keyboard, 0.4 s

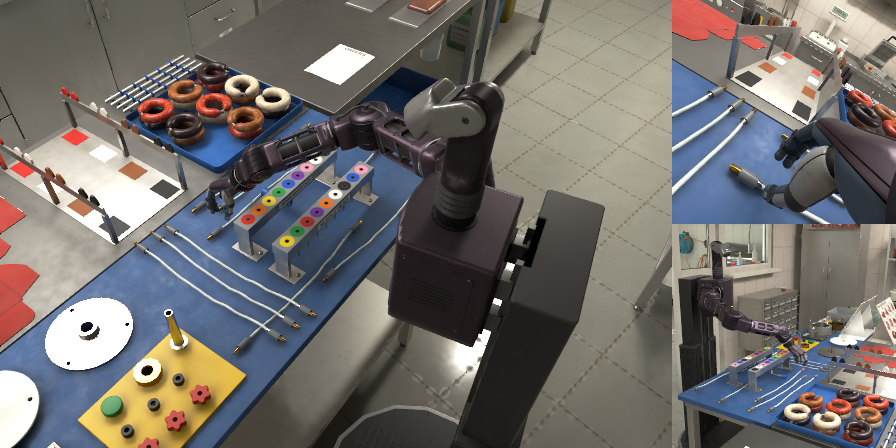R -277 1017 991, -14 97 -19, -80 0 60, 28, tips 13 19 105, 20 60 106, 5 60 105, -8 34 56, -18 33 50. Base. Camera 1077, 0 73 68, 100 0 0

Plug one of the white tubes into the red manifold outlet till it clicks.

> a13 f29 s16 e1 x1
